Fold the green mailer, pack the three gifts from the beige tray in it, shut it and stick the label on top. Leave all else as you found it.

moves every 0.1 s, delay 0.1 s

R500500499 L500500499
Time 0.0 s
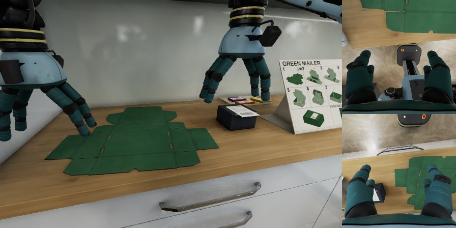C522 R531521339500600500401500488112t519434631i519566631m481566631r481434631e561504279 L438532319500600500599500512112t519566631i519434631m481434631r481566631e410503252 E493522

R500499499 L500499499
R500496499e499497501 L500496499e500496501
R500491498e500492501 L500491499e501492501
R500486498e500486501 L500486499e500486501
R501481498e500482501 L501481498e500482501
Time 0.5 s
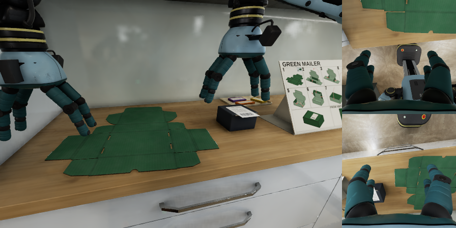C522 R531521339500600500401500488112t519434631i519566631m481566631r481434631e561504279 L438532319500600500599500512112t519566631i519434631m481434631r481566631e410503252 E493522

R501477499e499478501 L501477499e500478501
R500473499e497476502 L500473499e501475502
R500469499e493474502 L500469499e503474502
R500469499e493474501 L500469499e502474502
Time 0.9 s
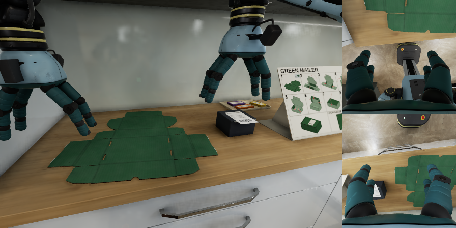C522 R531521339500600500401500488112t519434631i519566631m481566631r481434631e561504279 L438532319500600500599500512112t519566631i519434631m481434631r481566631e410503252 E493522

R500470499e494474500 L500470499e502474502
R500473499e498474501 L500473499e501474502
R500474499e500474501 L501474499e500474501
R501474499e501474502 L501474498e500474501
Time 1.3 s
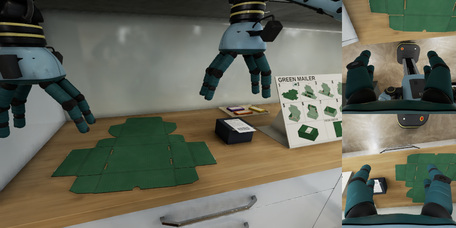C522 R531520339500600500401500488112t519434631i519566631m481566631r481434631e559504279 L438531319500600500599500512112t519566631i519434631m481434631r481566631e411502253 E493522

R501473498e499474501 L500473498e500474501
R501472498e497474500 L500472498e501474501
R500473498e498475501 L500473499e501474501
R500473499e497474501 L500473499e501474502
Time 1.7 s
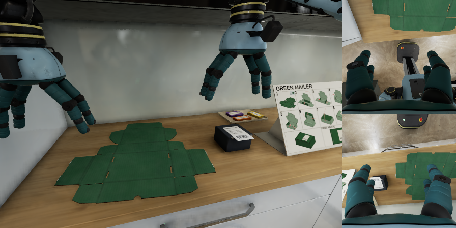C522 R531520339500600500401500488112t519434631i519566631m481566631r481434631e559504279 L438531319500600500599500512112t519566631i519434631m481434631r481566631e410502252 E493522

R500474499e500475502 L500474499e500474502
R500473499e498474501 L501473499e501474502
R500474498e500475502 L501474499e500474501
R500473498e498474501 L501473499e501474501
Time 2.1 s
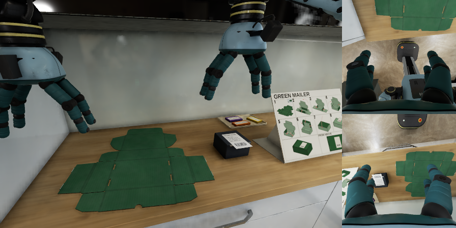C522 R531520339500600500401500488112t519434631i519566631m481566631r481434631e559504279 L438531319500600500599500512112t519566631i519434631m481434631r481566631e411503253 E493522

R500474498e500475502 L500474498e500474501
R500473499e498474501 L500473498e501474501
R501474499e501475502 L500474499e500474501
R501474499e501475502 L500473499e500474502
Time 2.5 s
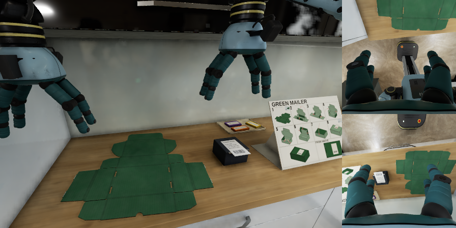C522 R531520339500600500401500488112t519434631i519566631m481566631r481434631e559504279 L438531319500600500599500512112t519566631i519434631m481434631r481566631e411502252 E493522

R501474498e501475502 L500474499e500474502
R500474498e499475502 L500474499e500474501
R500472498e497474501 L500473498e501474501
R500473499e499475502 L500473498e501474501
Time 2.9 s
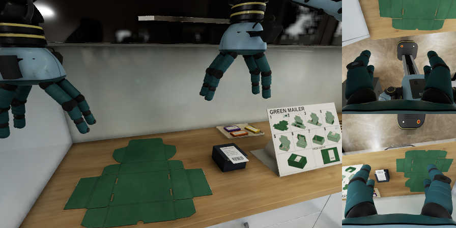C522 R531520339500600500401500488112t519434631i519566631m481566631r481434631e559504279 L438531319500600500599500512112t519566631i519434631m481434631r481566631e410503252 E493522

R500472499e497474501 L501472498e501474502
R500474499e500475502 L501473499e500474502
R501473498e499474501 L501473499e501474502
R501474498e500475501 L500474499e501474501
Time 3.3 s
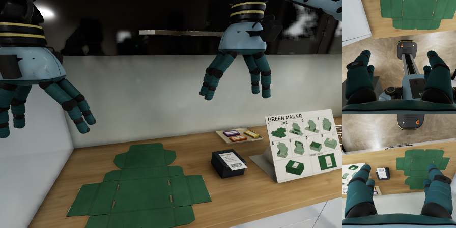C522 R531520339500600500401500488112t519434631i519566631m481566631r481434631e559504279 L438531319500600500599500512112t519566631i519434631m481434631r481566631e411503253 E493522

R501474498e500476502 L500474498e500475501
R500477498e504477503 L500477498e499475501
R500481498e506477502 L500481499e498476500
R500486499e504482501 L500486499e499482501
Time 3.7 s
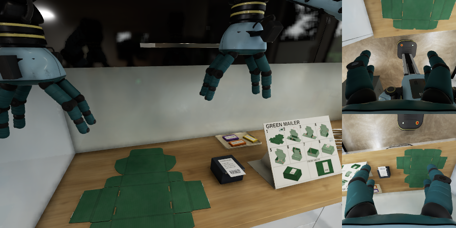C522 R531520339500600500401500488112t519434631i519566631m481566631r481434631e560504279 L438531319500600500599500512112t519566631i519434631m481434631r481566631e410503252 E493522

R501491499e501489501 L500491499e500489501
hold
hold
hold
